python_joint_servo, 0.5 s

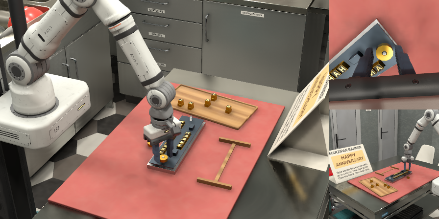R joints 1 37 113 -1 30 -149, 552 -14 933, 1 -1 -100, -53 -85 0, 37. Torso joints 587. Base. Camera 1153 -1273 1982, -36 77 -53, 91 41 -2
arm.servo_j([0.026, 0.639, 1.968, -0.011, 0.524, -2.596])
arm.gripper.move(0.037)
torso.move(0.587)
base.move(0.000, 0.000, 0.000)

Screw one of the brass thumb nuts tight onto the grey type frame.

arm.servo_j([0.023, 0.638, 1.969, -0.015, 0.525, -2.455])
arm.gripper.move(0.020)
